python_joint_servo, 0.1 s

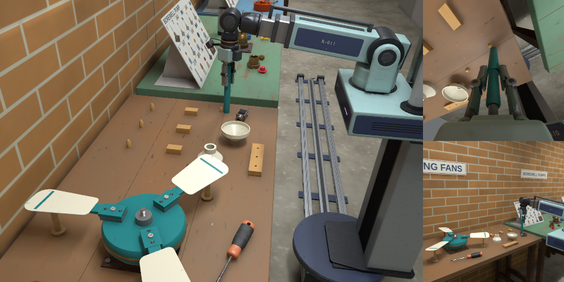R joints 3 97 28 28 0 -97 -152, 562 -23 1005, 0 0 -100, -51 -86 0, 23. Torso joints 683. Base. Camera 449 1321 1601, 11 -83 -54, -99 -14 2
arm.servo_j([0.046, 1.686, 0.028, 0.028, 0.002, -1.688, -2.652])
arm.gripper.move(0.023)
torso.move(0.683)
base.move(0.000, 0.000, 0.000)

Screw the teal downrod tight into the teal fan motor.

arm.servo_j([0.042, 1.728, 0.030, 0.030, 0.002, -1.727, -2.652])
arm.gripper.move(0.000)
